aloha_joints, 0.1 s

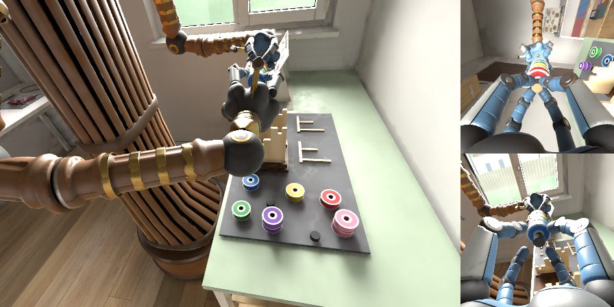R joints 107 43 -122 110 125 -68 53, 433 -125 336, 3 100 -3, 54 -5 -84, 60, tips 0 -40 179, 40 0 179, 0 40 179, -39 0 179. L joints -63 -22 56 108 109 -81 -35, 441 34 337, -5 -100 2, -77 3 -64, 16, tips 0 18 178, 18 0 179, 0 -18 178, -17 0 178. Torso joints 540. Base. Camera 470 -690 602, -17 73 -66, 99 13 -11
[-1.107, -0.386, 0.970, 1.891, 1.894, -1.418, -0.604, 0.08, 0.000, 0.018, 0.178, 0.018, 0.000, 0.179, 0.000, -0.018, 0.178, -0.017, 0.000, 0.178, 1.867, 0.744, -2.131, 1.927, 2.181, -1.183, 0.918, 0.31, 0.000, -0.040, 0.179, 0.040, 0.000, 0.179, 0.000, 0.040, 0.179, -0.039, 0.000, 0.179, 0.540, 0.000, 0.000, 0.000]

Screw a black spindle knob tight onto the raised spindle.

[-1.138, -0.403, 0.980, 1.888, 1.917, -1.399, -0.335, 0.01, 0.001, 0.005, 0.171, -0.005, -0.001, 0.164, 0.001, 0.005, 0.164, 0.006, -0.002, 0.163, 1.866, 0.738, -2.129, 1.920, 2.183, -1.193, 0.514, 0.31, 0.000, -0.040, 0.179, 0.039, 0.000, 0.179, 0.000, 0.040, 0.179, -0.039, 0.000, 0.179, 0.541, 0.000, 0.000, 0.000]
